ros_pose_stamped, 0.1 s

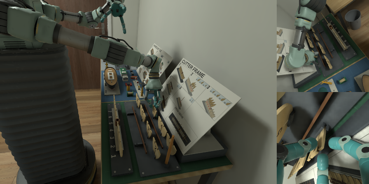R 614 -273 874, -8 -42 -91, 99 -16 -1, 21, tips 0 -18 147, 16 9 147, -16 9 147. L 478 30 1272, -23 -83 -50, -96 28 -3, 142, tips 0 82 147, 71 -41 147, -71 -41 147. Base. Camera 249 -878 1367, 34 79 -51, 93 -36 7
right_pose: {position: {x: 0.6141, y: -0.2734, z: 0.8741}, orientation: {x: 0.742, y: 0.634, z: -0.168, w: 0.137}}
right_gripper: {position: 0.0206}
right_thumb: {thumb_x: 0.0000, thumb_y: -0.0180, thumb_z: 0.1466}
right_index: {index_x: 0.0162, index_y: 0.0090, index_z: 0.1467}
right_middle: {middle_x: -0.0160, middle_y: 0.0091, middle_z: 0.1467}
left_pose: {position: {x: 0.4780, y: 0.0297, z: 1.2722}, orientation: {x: 0.514, y: -0.698, z: 0.308, w: 0.392}}
left_gripper: {position: 0.1421}
left_thumb: {thumb_x: 0.0000, thumb_y: 0.0820, thumb_z: 0.1466}
left_index: {index_x: 0.0711, index_y: -0.0410, index_z: 0.1465}
left_middle: {middle_x: -0.0711, middle_y: -0.0410, middle_z: 0.1465}
base: {forward: 0.0000, left: 0.0000, turn_left: 0.000}

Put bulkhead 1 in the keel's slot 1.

right_pose: {position: {x: 0.6148, y: -0.2733, z: 0.8707}, orientation: {x: 0.742, y: 0.634, z: -0.167, w: 0.137}}
right_gripper: {position: 0.0129}
right_thumb: {thumb_x: 0.0000, thumb_y: -0.0131, thumb_z: 0.1466}
right_index: {index_x: 0.0116, index_y: 0.0070, index_z: 0.1467}
right_middle: {middle_x: -0.0115, middle_y: 0.0066, middle_z: 0.1467}
left_pose: {position: {x: 0.4779, y: 0.0297, z: 1.2723}, orientation: {x: 0.514, y: -0.698, z: 0.308, w: 0.392}}
